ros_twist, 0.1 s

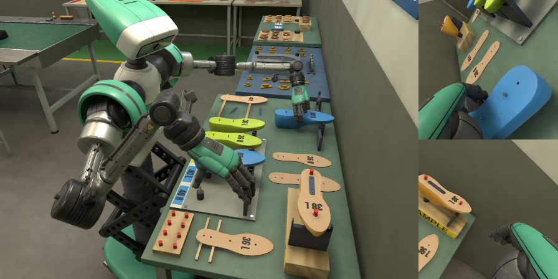R 429 -430 332, 0 0 -100, 100 0 0, 96, tips 15 -12 123, 21 106 124, 4 106 125, -13 107 122, -28 104 102. L 629 393 68, 29 1 -96, 0 100 1, 77, tips 15 -1 124, 24 -92 125, 7 -92 126, -10 -40 66, -22 -39 59. Base. Camera 530 -924 802, -20 80 -56, 97 23 -3

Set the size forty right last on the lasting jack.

right_twist: {linear: {x: 0.000, y: 0.000, z: 0.000}, angular: {x: 0.00, y: 0.00, z: 0.00}}
right_gripper: {position: 0.096}
right_thumb: {thumb_x: 0.000, thumb_y: 0.000, thumb_z: 0.000}
right_index: {index_x: 0.000, index_y: 0.000, index_z: 0.000}
right_middle: {middle_x: 0.000, middle_y: 0.000, middle_z: 0.000}
right_ring: {ring_x: 0.000, ring_y: 0.000, ring_z: 0.000}
right_little: {little_x: 0.000, little_y: 0.000, little_z: 0.000}
left_twist: {linear: {x: 0.000, y: 0.000, z: 0.000}, angular: {x: 0.00, y: 0.00, z: 0.00}}
left_gripper: {position: 0.067}
left_thumb: {thumb_x: 0.000, thumb_y: -0.010, thumb_z: 0.000}
left_index: {index_x: 0.000, index_y: 0.013, index_z: 0.000}
left_middle: {middle_x: 0.000, middle_y: 0.015, middle_z: 0.000}
left_ring: {ring_x: 0.000, ring_y: 0.000, ring_z: 0.000}
left_little: {little_x: 0.000, little_y: 0.000, little_z: 0.000}
cmd_vel: {linear: {x: 0.000, y: 0.000}, angular: {z: 0.00}}
